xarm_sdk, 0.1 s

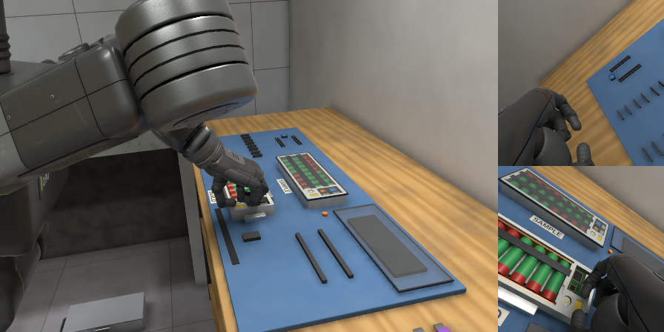R 432 -33 33, -2 10 -99, 100 -2 -2, 8, tips 18 30 106, 18 61 108, 6 44 67, -10 41 60, -22 40 55. L 459 457 164, 0 0 -100, -100 4 0, 8, tips 17 -30 106, 18 -64 108, 7 -43 74, -9 -40 66, -22 -39 59. Base. Camera 330 -665 407, 17 90 -41, 98 -21 -5
right.set_servo_cartesian([432.2, -33.3, 32.5, -178.9, -5.8, 88.6])
right.set_gripper_position(72)
right.move_thumb(17.5, 29.7, 106.4)
right.move_index(18.1, 61.5, 108.0)
right.move_middle(6.5, 44.2, 67.2)
right.move_ring(-10.3, 41.3, 60.2)
right.move_little(-21.8, 40.4, 54.6)
left.set_servo_cartesian([458.7, 457.5, 163.7, 179.7, 0.0, -92.2])
left.set_gripper_position(71)
left.move_thumb(17.5, -30.4, 106.3)
left.move_index(17.7, -63.6, 107.7)
left.move_middle(6.7, -43.3, 74.0)
left.move_ring(-9.5, -40.2, 66.0)
left.move_little(-21.7, -39.0, 59.2)
base.move(0.0, 0.0, 0.0)

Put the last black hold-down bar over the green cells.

right.set_servo_cartesian([431.8, -33.2, 37.0, -178.9, -5.8, 88.6])
right.set_gripper_position(101)
right.move_thumb(17.6, 28.2, 106.5)
right.move_index(17.2, 65.9, 107.9)
right.move_middle(6.5, 43.2, 71.8)
right.move_ring(-10.3, 41.3, 62.1)
right.move_little(-20.8, 39.4, 58.1)
left.set_servo_cartesian([458.5, 457.7, 163.6, 179.7, 0.0, -92.2])
left.set_gripper_position(70)
left.move_thumb(17.5, -30.2, 106.4)
left.move_index(17.9, -62.6, 107.5)
left.move_middle(6.7, -43.5, 73.4)
left.move_ring(-9.5, -40.2, 66.2)
left.move_little(-21.5, -39.3, 58.5)
